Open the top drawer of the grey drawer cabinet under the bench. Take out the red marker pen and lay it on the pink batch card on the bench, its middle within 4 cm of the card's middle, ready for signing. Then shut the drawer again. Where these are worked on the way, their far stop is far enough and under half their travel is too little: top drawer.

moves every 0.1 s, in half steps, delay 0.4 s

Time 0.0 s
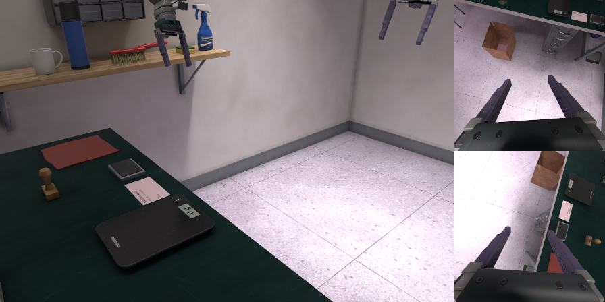C525 R460555535524588458435482426080e472495608 L611535487464586464420491559080e586457492

hold
R502500499
R506504494498494501500
R514510489495488503500
R525516479492478505500e507516488
R538520471487468509500e513524483
R550522459483458511500e515530476
R563524450478450514500e515534471
R575524438473442517500e517536463
R589522431469434522500e519538459
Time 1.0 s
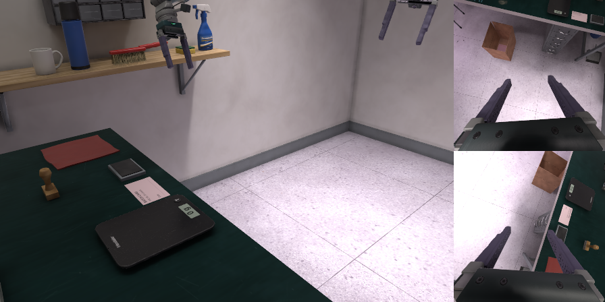C525 R463557533525587457442479422080e472496607 L611535487464586464420491559080e586457492

R600516422462426526500e521538451
R609510418457418532500e522540446
R611506417455408541500e521538437
R598510423458396557500e517536425
R557518437467396575500e508528419
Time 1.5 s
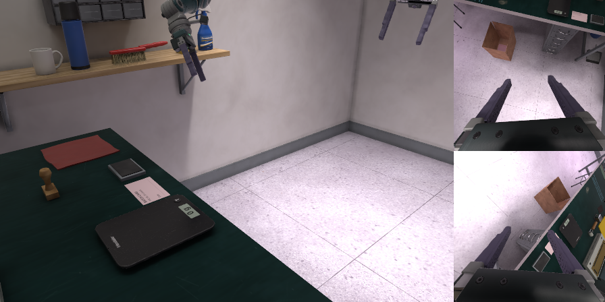C525 R477563521533583454478459411080e476505599 L611535487464586464420491559080e586457492

R512520448477402586500e500520422
R471510450485416592500e496512427
R444494446487426596500e495508429
R431476440489436595500e495504432
R424458437493444592500e494500435
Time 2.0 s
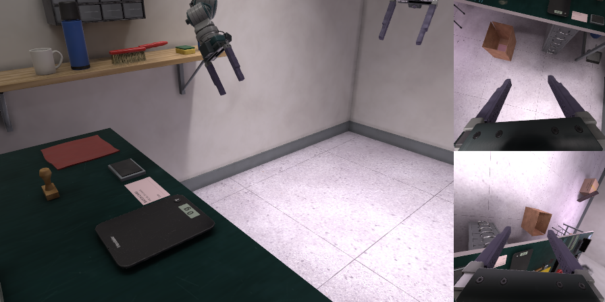C525 R503566500537582457569444453080e481514582 L611535487464586464420491559080e586457492

R425438434493452590500e495496437
R430426438493462585500e498492444
R437416443494470580500e498490449
R447414451493478571500e497490454
R457416459494484561500e497490462
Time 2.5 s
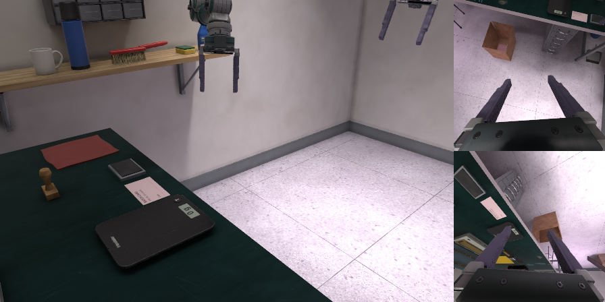C525 R491564486491590458598516514080e479516564 L611535487464586464420491559080e586457492

R466426469495490551500
R476440477496494538500
R484456486498496527500
R492474491498498515500
hold
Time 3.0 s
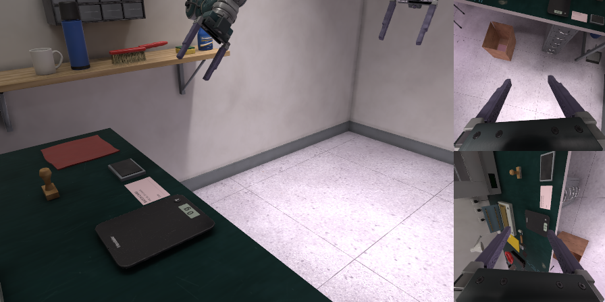C525 R476544473450568446562572533080e478513552 L611535487464586464420491559080e586457492

hold
hold
hold
R500504500 L500504500
R500510500e503512501 L500510500e500510500
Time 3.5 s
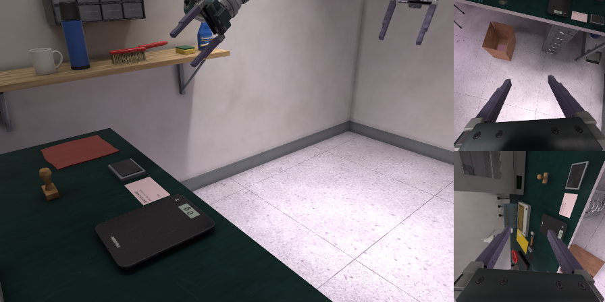C525 R472534469438554443544584533080e478512548 L611535487464586464420491559080e586457492

R500518500e503522501 L500518500e500518500
R501524502e502528499 L500524500e500526500
R500530500e500532500 L500530500e500530500
R500538500e500538500 L500538500e500538500
R500544500e500544500 L500544500e500544500
R500550500e500546500 L500548500e500548500
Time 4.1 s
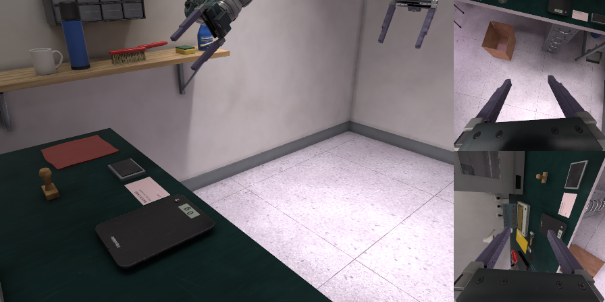C525 R472537469439555443544584533080e478514548 L611538487464586464420491559080e586459492

R500556500e501548502 L500556500e502554499
R498556501e501546502 L500556500e502554499
R500548500e500544500 L500550500e500548500
R500544500e500544500 L500544500e500544500
R500542500e500544500 L500542500e500542500
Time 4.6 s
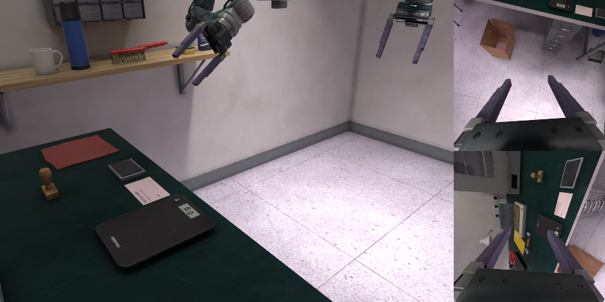C525 R472547469438554443544584533080e478524548 L611548487464586464420491559080e586469492

R500544500e500544500 L500544500e500544500
R500546500e500544500 L500546500e500544500
R500544500e500544500 L500544500e500544500
R500542500e500544500 L500540500e500542500
R500544500e500544500 L500542500e500544500
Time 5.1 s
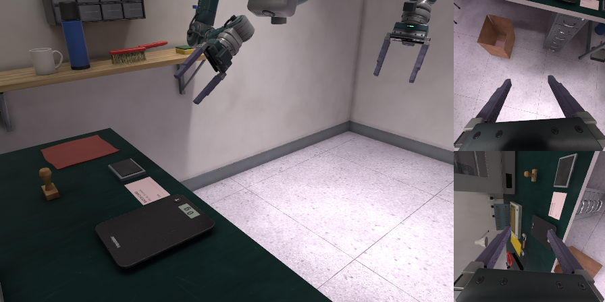C525 R472559469438554443544584533080e478535549 L611560487464586464420491559080e586481492

R500544500e500544500 L500544500e500544500
R500542500e500544500 L500544500e500544500
R500542500e501544497 L500542500e500542500
R500546500e500546500 L500546500e500546500
R500546500e500546500 L500546500e500546500
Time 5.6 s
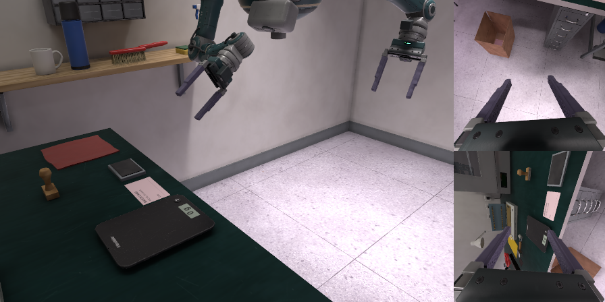C525 R472570469438554443544584533080e478546549 L611571487464586464420491559080e586492492

R500544500e500546500 L500544500e500546500
R500546500e500546500 L500546500e500546500
R500546500e500546500 L500546500e500546500
R500546500e500546500 L500546500e500546500
R500546500e500546500 L500546500e500546500
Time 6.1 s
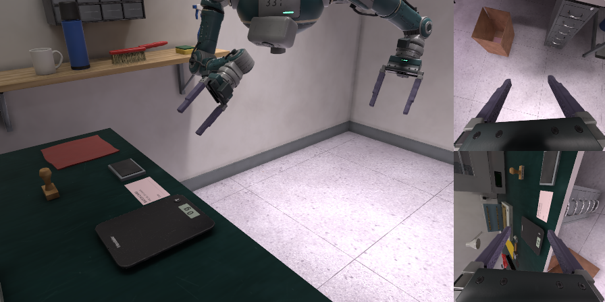C525 R472582469438554443544584533080e478557549 L611583487464586464420491559080e586503492

R500546500e500546500 L500546500e500546500
R500546500e500544500 L500548500e500546500
R500544500e500544500 L500544500e500544500
R500544500e501544497 L500542500e500544500
R500544500e500544500 L500542500e500544500
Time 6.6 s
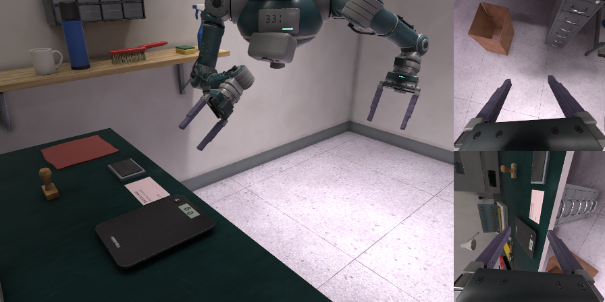C525 R472593469438554443544584533080e478569549 L611594487464586464420491559080e586515492

R500542500e500544500 L500542500e500542500
R500544500e500544500 L500544500e500544500
R500544500e502544499 L500544500e500544500
R500544500e502544499 L500544500e500544500
R500544500e500544500 L498546501e500544500
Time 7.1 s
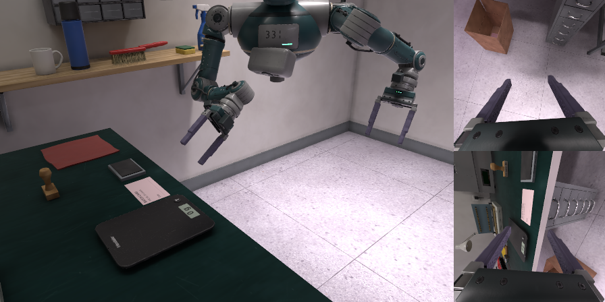C525 R472604469438554443544584533080e478580549 L611605487464586464420491559080e586526492

R500544500e499544498 L500544500e500544500
R500544500e499544498 L500544500e500546500
R500546500e500546500 L500546500e500546500
R500546500e502546499 L500546500e500546500
R500546500e502546499 L500546500e500546500
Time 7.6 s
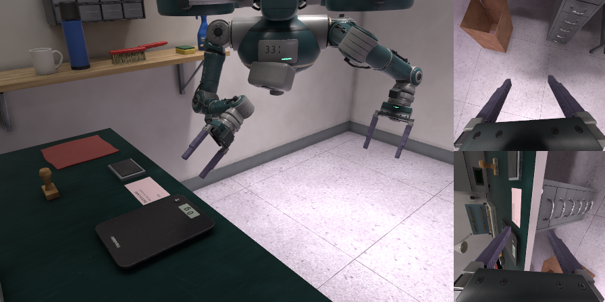C525 R472615469438555443544584533080e478591549 L611616487464586464420491559080e586537492

R500544500e502546499 L500544500e500544500
R500540500e499544498 L500540500e498542501
R501532502e500542496 L500532500e497536499
R500526500e500534496 L500526500e497530499
R500518500e501524497 L500518500
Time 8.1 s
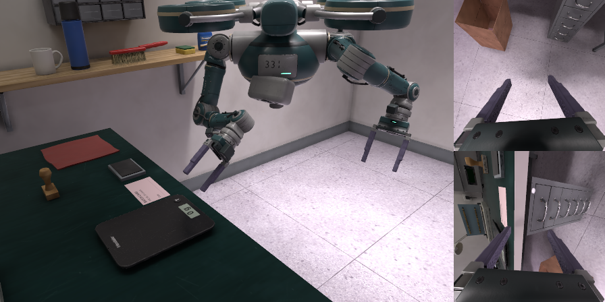C525 R472627469438555443544584533080e478602549 L611628487464586464420491559080e586548492

R500512500e502512499 L500512500
R500506500
hold
hold
R500504500 L500502500
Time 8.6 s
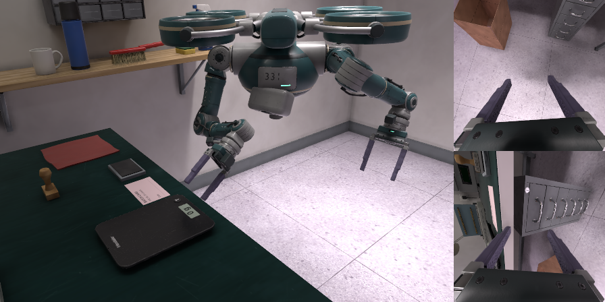C525 R472633469438555443544584533080e478612548 L611634487464586464420491559080e586557492

R500512500e500510500 L500512500e500510500
R500526500e500526500 L500528500e500526500
R500542500e500540500 L500544500e502542499
R500556500e501546502 L500554500e503552501
R500556500e501546502 L500554500e503552501
R500548500e501544502 L500548500e500546500
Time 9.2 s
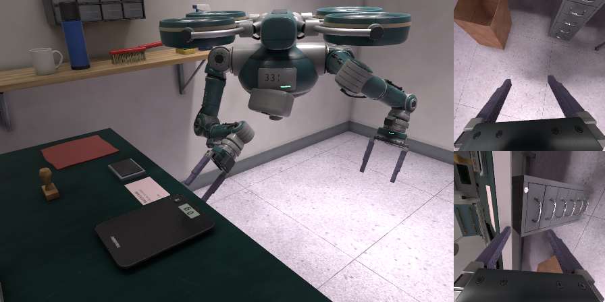C525 R472635469438554443544584533080e478613548 L611636487464586464420491559080e586558492

R500542500e500544500 L500542500e500542500
R500544500e500544500 L500544500e500544500
R500544500e500544500 L500544500e500544500
R500544500e500544500 L500544500e500544500
R500538500e501544497 L500538500e498540501
